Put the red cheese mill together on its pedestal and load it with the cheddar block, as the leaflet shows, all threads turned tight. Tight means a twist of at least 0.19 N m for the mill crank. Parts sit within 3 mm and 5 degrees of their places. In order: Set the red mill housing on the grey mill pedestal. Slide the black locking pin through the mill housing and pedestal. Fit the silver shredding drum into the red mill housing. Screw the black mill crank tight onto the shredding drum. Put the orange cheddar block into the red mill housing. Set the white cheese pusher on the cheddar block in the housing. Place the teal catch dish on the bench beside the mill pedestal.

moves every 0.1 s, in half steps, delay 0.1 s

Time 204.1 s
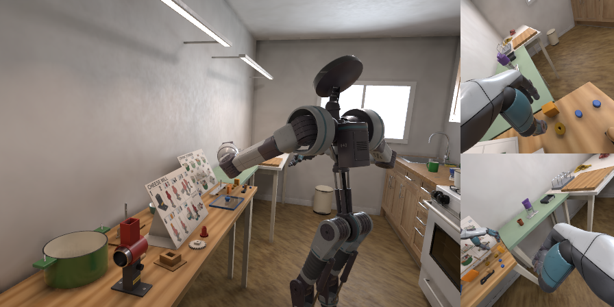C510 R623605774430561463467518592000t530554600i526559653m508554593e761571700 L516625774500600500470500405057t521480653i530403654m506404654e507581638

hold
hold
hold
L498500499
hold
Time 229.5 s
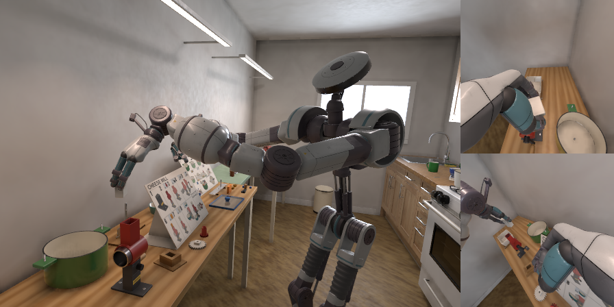C510 R453559556536561430407518468000t530554600i526559653m508554593e521554696 L414559468456590498495500600035t522472653i530416654m506416654e542544467

hold
hold
hold
hold
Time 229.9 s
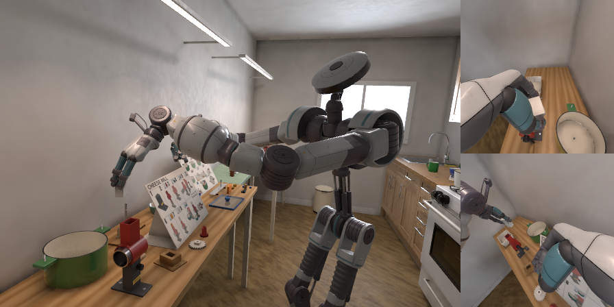C510 R453559558536561429407518469000t530554600i526559653m508554593e521554696 L413559470456590498495500600035t522472653i530416654m506416654e542544467

hold
hold
L503500499500502500500
L513508484500510500500
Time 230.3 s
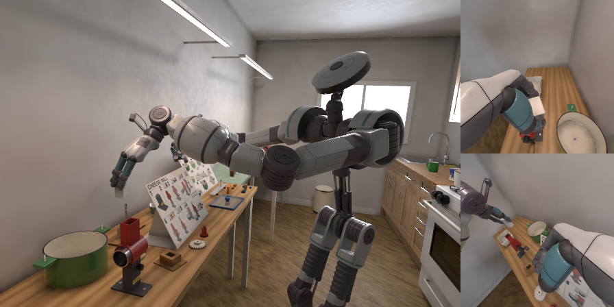C510 R453559557536561429407518469000t530554600i526559653m508554593e521554696 L413559469456590498495500600035t522472653i530416654m506416654e542544467

L528518465500520500500
L543530448500530500500
L549536442500536500500
L541542454501534498500e569540421
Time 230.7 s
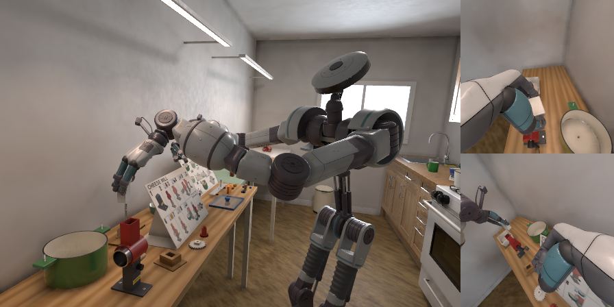C510 R453559557536561429407518469000t530554600i526559653m508554593e521554696 L420564462457590504512501599035t522472653i530416654m506416654e554554451

L524540472500528500500
L510526490500516500500
L503514499501508498500
L499502502
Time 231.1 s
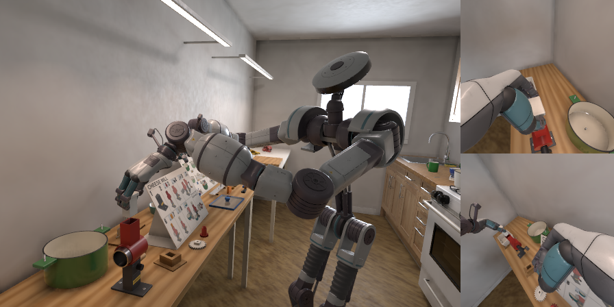C510 R453559557536561429407518469000t530554600i526559653m508554593e521554696 L425571457458590511528501596035t522472653i530416654m506416654e561558444

hold
hold
hold
hold
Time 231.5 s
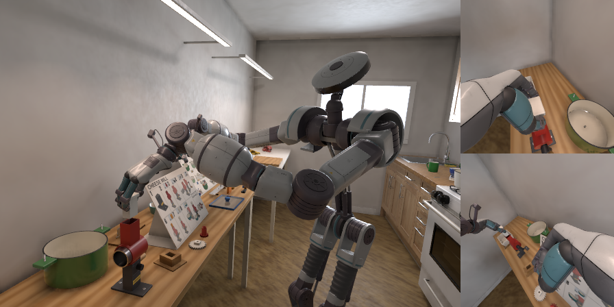C510 R453559557536561429407518469000t530554600i526559653m508554593e521554696 L425571457459590512529501596035t522472653i530416654m506416654e561558444

hold
L500512496
L500524491501498503500
L502532492
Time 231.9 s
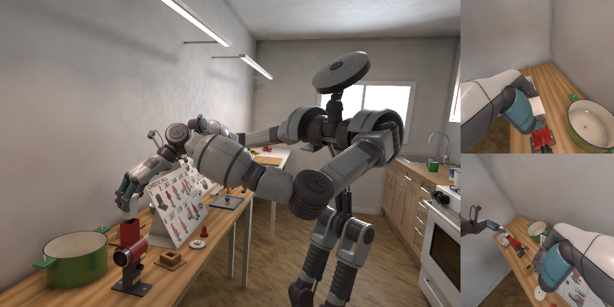C510 R453559557536561429407518469000t530554600i526559653m508554593e521554696 L425573456459590512529501596035t522472653i530416654m506416654e561558444

L502530496
L500528500
L499526502
L500518500
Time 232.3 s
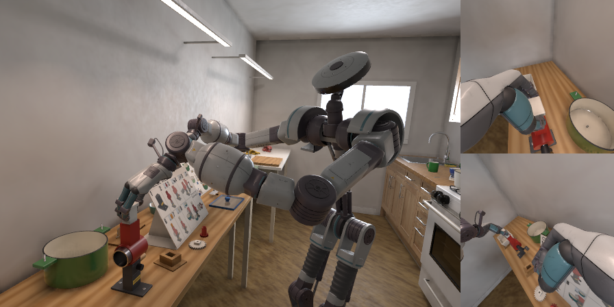C510 R453559557536561429407518469000t530554600i526559653m508554593e521554696 L425579456458590512528501596035t522472653i530416654m506416654e563562444

hold
hold
L500502500
Ri500502501
Rt500501508i499512503m500500505
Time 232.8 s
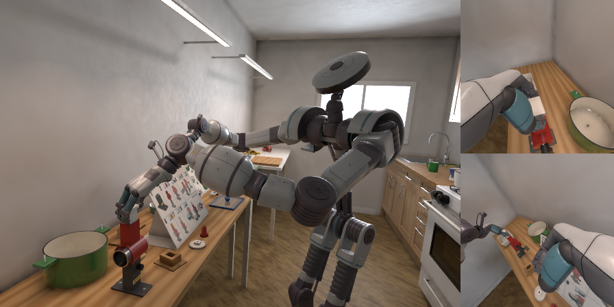C510 R453559557536561429407518469000t530554600i526559653m508554593e521554696 L425580456458590512528501596035t522472653i530417654m506416654e564563444

Rt497492533i497534506m499504525
Rt494464551i498553503m498529550
Rt493441541i503553498m498558551
Rt495443517i506533496m499568532
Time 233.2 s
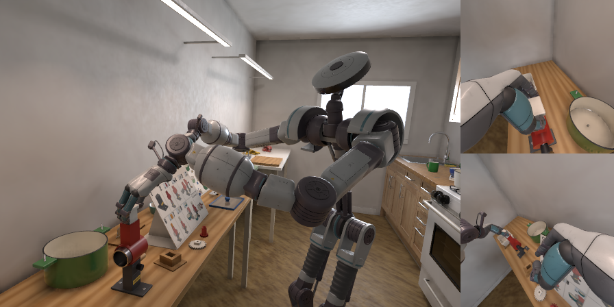C510 R453559557536561429407518469054t524521651i525609658m506582644e521554696 L425580456458590512528501596035t522472653i530417654m506416654e564563444

Rt498467501i505521495
Rm500522501
Rt500495499
hold
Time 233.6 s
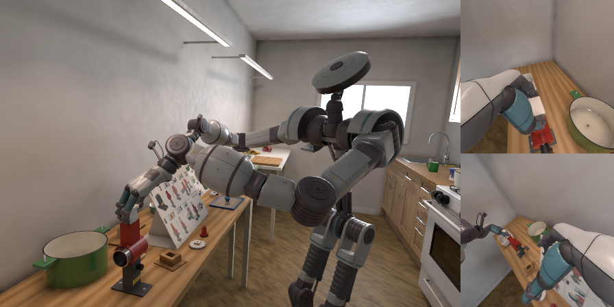C510 R453559557536561429407518469119t522487652i529624655m506630655e521554696 L425580456458590512528501596035t522472653i530416654m506416654e564563444

hold
R496468503503494506500 Lt501491499i499506499m500504499
R491434509507486513500 L500500500t500499500i500501500m500501500
R481408524512480520500 Lt500501500i500499500m500499500
R468402539514476521500
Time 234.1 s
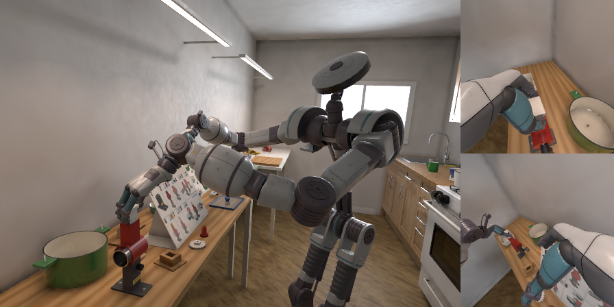C510 R452550559536566434408514463119t522486652i529624655m506630655e517552693 L425580456458590512528501596037t522473653i530416655m506416655e564563444

R454412561515474524500 L500498500t500500499i500499500m500499500
R441436580515474524500 Lt500501500i500499500m500498500
R434472589515474524500 Lt500504500i500494500m500495500
R432504593515474524500 Lt500508500i500490500m500490500
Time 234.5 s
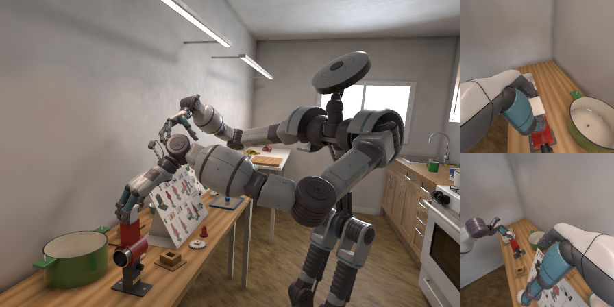C510 R443535571535577446414504449119t522486652i529624655m506630655e513548690 L425580456458590512528501596040t522474653i530414655m506414655e564563444

R434538589515474524500 Lt500510500i500488500m500488500
R439556585516474525500 L501498498t500510500i500489500m500489500
R445574577516474525500 L506484497t500505500e503488490
R450584568516474525500 L514470496
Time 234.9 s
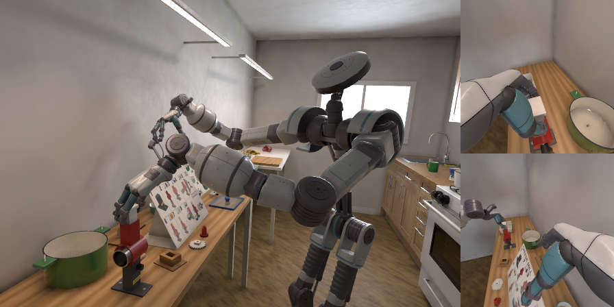C510 R427543593528589463427495431119t522486652i529624655m506630655e513549690 L425580456458590512528501596066t521486653i530400655m506400655e564563443

R455592562516474525500 L521454495
R461600556516474525500 L527448492
R465604549516474525500e509516505 L536432479
R469608545515474526500 L549424460e527468458
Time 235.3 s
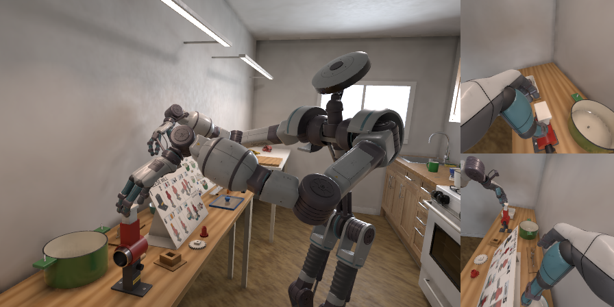C510 R417564607517596478444491418119t522486652i529624655m506630655e514553690 L430569454457590512528501596068t521486653i530398655m506398655e566559438

R472610539515474526500 L557436435e543472448
R478610533515474524500 L560454409e555482443
R481618526516474525500 L559482393e564496444
R482622522516474525500 L555494389e565498446
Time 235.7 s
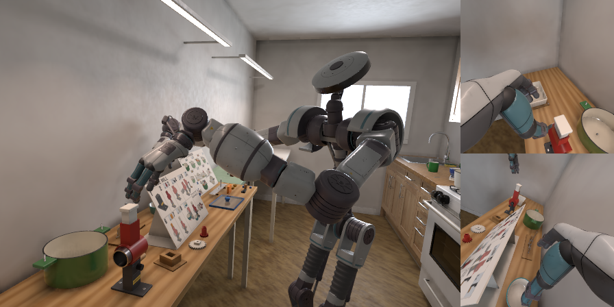C510 R411588616503599490462492408119t522486652i529624655m506630655e517559690 L442558439458590511528501596068t521486653i530398655m506398655e578555427

R486620518516474525500 L550496389e567496452
R491620513515474524500 L550504390e566500458
R494602508512478520500 L552506390e565500460
R496578503509484516500 L551506391e563498463
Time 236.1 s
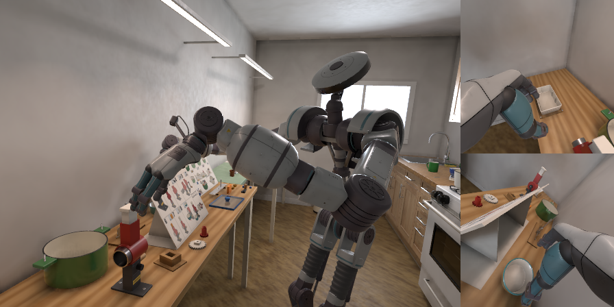C510 R408614620486599499482497402119t522486652i529624655m506630655e519566688 L453558415458590512528501596068t521486653i530398655m506398655e592555417

R500546500506490510500 L544508401e555496470
R500518500 L534508419
R500506500501500503500 L520504454
hold
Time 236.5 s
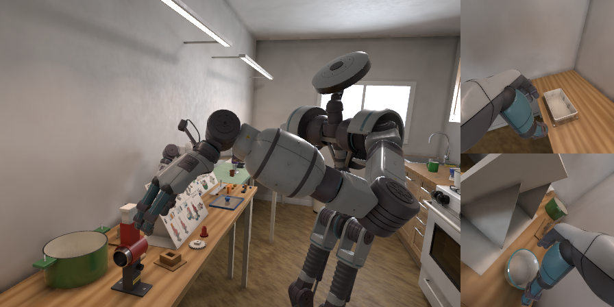C510 R407622620480598502488499401119t522486652i529624655m506630655e520568688 L462559395458590512528501596068t521486653i530398655m506398655e601554412

R499502502500500500500 L499500502
hold
hold
R512506499
